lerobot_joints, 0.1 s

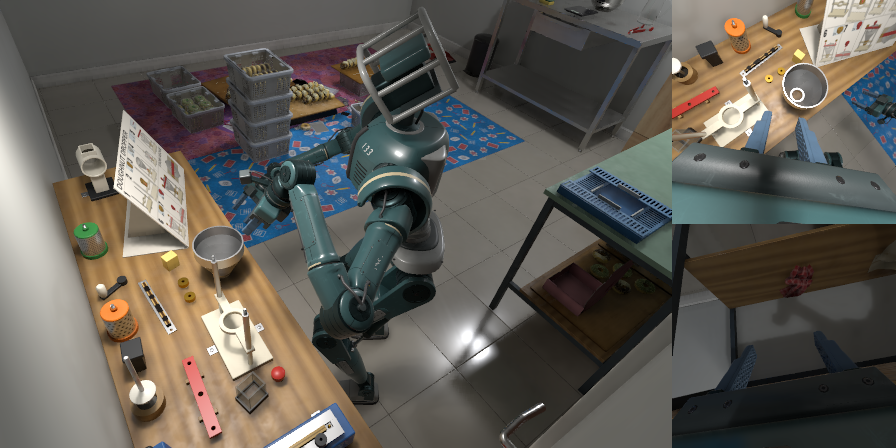R joints 23 38 -46 80 -116 29 155, 542 -187 681, 57 48 -66, -65 76 0, 80. L joints 64 73 -32 137 -96 97 46, 386 272 1077, 53 -10 -84, -19 -98 0, 34. Torso joints 361. Base. Camera 195 1008 1790, -1 -73 -68, -99 -6 8
{"right_j1.pos": 23.2, "right_j2.pos": 38.0, "right_j3.pos": -45.7, "right_j4.pos": 80.2, "right_j5.pos": -116.4, "right_j6.pos": 29.0, "right_j7.pos": 154.7, "right_grip.pos": 73, "left_j1.pos": 63.6, "left_j2.pos": 73.1, "left_j3.pos": -31.5, "left_j4.pos": 137.0, "left_j5.pos": -96.0, "left_j6.pos": 96.5, "left_j7.pos": 46.3, "left_grip.pos": 31, "t1.pos": 361.1, "forward.pos": 0.0, "left.pos": 0.0, "turn_left.pos": 0.0}

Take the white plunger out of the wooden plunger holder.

{"right_j1.pos": 23.2, "right_j2.pos": 38.0, "right_j3.pos": -45.7, "right_j4.pos": 80.2, "right_j5.pos": -116.3, "right_j6.pos": 29.0, "right_j7.pos": 154.6, "right_grip.pos": 73, "left_j1.pos": 63.8, "left_j2.pos": 72.9, "left_j3.pos": -31.6, "left_j4.pos": 137.1, "left_j5.pos": -96.1, "left_j6.pos": 96.7, "left_j7.pos": 46.5, "left_grip.pos": 31, "t1.pos": 361.1, "forward.pos": 21.4, "left.pos": 22.3, "turn_left.pos": -3.4}
